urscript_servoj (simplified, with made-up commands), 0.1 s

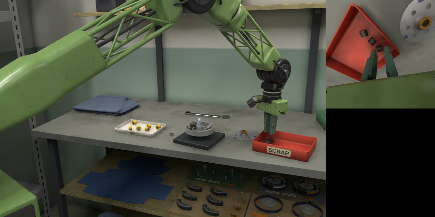R joints 13 61 70 0 49 9, 1036 -225 40, 0 0 -100, 37 93 0, 19. Torso joints 725. Base. Camera -60 -734 511, 69 66 -30, 68 -73 -4
servoj([0.2256, 1.0629, 1.2277, -0.0033, 0.8537, 0.1546])
rq_move(209)
set_torso([0.725])
set_base([0.000, 0.000, 0.0000])

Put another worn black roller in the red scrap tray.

servoj([0.1998, 1.0088, 1.3149, -0.0037, 0.8214, 0.1801])
set_base([0.000, 0.000, 0.0001])
